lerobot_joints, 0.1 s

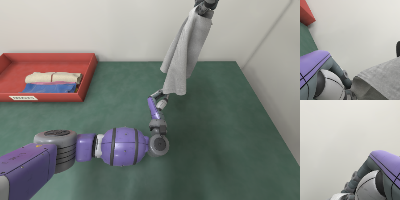R joints 140 50 -94 139 46 -87 91, 478 -112 439, 54 -1 -84, 84 0 54, 0, tips 13 38 124, 22 49 125, 6 51 126, -13 47 122. L joints 58 16 -95 92 119 83 19, 486 -74 138, 74 -67 12, -67 -74 0, 0, tips 15 -46 124, 22 -53 126, 5 -44 124, -13 -47 121. Torso joints 471. Base. Head 0 54. Camera 140 0 550, 59 0 -81, 0 -100 0
{"right_j1.pos": 139.8, "right_j2.pos": 50.1, "right_j3.pos": -94.4, "right_j4.pos": 139.0, "right_j5.pos": 45.7, "right_j6.pos": -87.5, "right_j7.pos": 90.9, "right_grip.pos": 0, "right_thumb_x.pos": 12.6, "right_thumb_y.pos": 38.4, "right_thumb_z.pos": 124.0, "right_index_x.pos": 21.9, "right_index_y.pos": 49.3, "right_index_z.pos": 125.4, "right_middle_x.pos": 5.5, "right_middle_y.pos": 50.6, "right_middle_z.pos": 125.6, "right_ring_x.pos": -12.8, "right_ring_y.pos": 46.7, "right_ring_z.pos": 121.6, "left_j1.pos": 58.5, "left_j2.pos": 15.6, "left_j3.pos": -95.3, "left_j4.pos": 91.7, "left_j5.pos": 119.3, "left_j6.pos": 82.6, "left_j7.pos": 19.4, "left_grip.pos": 0, "left_thumb_x.pos": 14.6, "left_thumb_y.pos": -45.8, "left_thumb_z.pos": 123.9, "left_index_x.pos": 22.1, "left_index_y.pos": -52.8, "left_index_z.pos": 126.3, "left_middle_x.pos": 4.6, "left_middle_y.pos": -44.5, "left_middle_z.pos": 124.1, "left_ring_x.pos": -12.9, "left_ring_y.pos": -47.1, "left_ring_z.pos": 121.1, "t1.pos": 470.9, "forward.pos": 0.0, "left.pos": 0.0, "turn_left.pos": 0.0, "pan.pos": 0.0, "tilt.pos": 54.1}

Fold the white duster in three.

{"right_j1.pos": 139.8, "right_j2.pos": 50.1, "right_j3.pos": -94.4, "right_j4.pos": 139.0, "right_j5.pos": 45.6, "right_j6.pos": -87.5, "right_j7.pos": 90.9, "right_grip.pos": 0, "right_thumb_x.pos": 20.6, "right_thumb_y.pos": 76.9, "right_thumb_z.pos": 102.9, "right_index_x.pos": 18.0, "right_index_y.pos": 25.3, "right_index_z.pos": 112.6, "right_middle_x.pos": 4.9, "right_middle_y.pos": 37.7, "right_middle_z.pos": 118.4, "right_ring_x.pos": -12.8, "right_ring_y.pos": 46.7, "right_ring_z.pos": 121.6, "left_j1.pos": 58.5, "left_j2.pos": 15.6, "left_j3.pos": -95.3, "left_j4.pos": 91.7, "left_j5.pos": 119.3, "left_j6.pos": 82.6, "left_j7.pos": 19.5, "left_grip.pos": 0, "left_thumb_x.pos": 19.9, "left_thumb_y.pos": -81.4, "left_thumb_z.pos": 102.0, "left_index_x.pos": 18.5, "left_index_y.pos": -27.7, "left_index_z.pos": 113.7, "left_middle_x.pos": 5.4, "left_middle_y.pos": -36.0, "left_middle_z.pos": 118.4, "left_ring_x.pos": -12.9, "left_ring_y.pos": -47.7, "left_ring_z.pos": 121.2, "t1.pos": 470.9, "forward.pos": 0.0, "left.pos": 0.1, "turn_left.pos": 0.0, "pan.pos": -0.1, "tilt.pos": 54.1}
